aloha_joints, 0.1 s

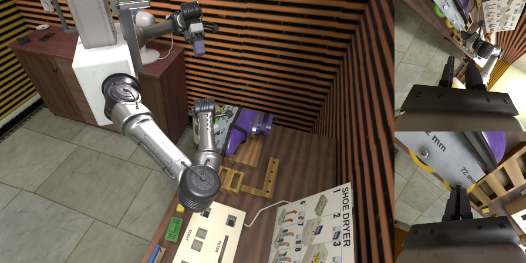R joints 66 64 -79 143 -110 89 56, 331 -240 135, 10 3 -99, 37 -93 0, 5. L joints 79 38 -53 131 98 -74 -84, 368 40 373, 4 -70 -71, 4 -71 70, 24. Torso joints 320. Base. Camera 150 -894 878, 14 68 -72, 97 -23 -3
[1.373, 0.662, -0.924, 2.288, 1.716, -1.291, -1.457, 0.26, 1.153, 1.122, -1.382, 2.500, -1.916, 1.546, 0.976, 0.06, 0.320, 0.000, 0.000, 0.000]

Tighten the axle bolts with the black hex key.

[1.372, 0.662, -0.924, 2.288, 1.716, -1.291, -1.457, 0.26, 1.173, 1.125, -1.365, 2.503, -1.879, 1.548, 0.948, 0.00, 0.320, 0.000, 0.000, 0.000]
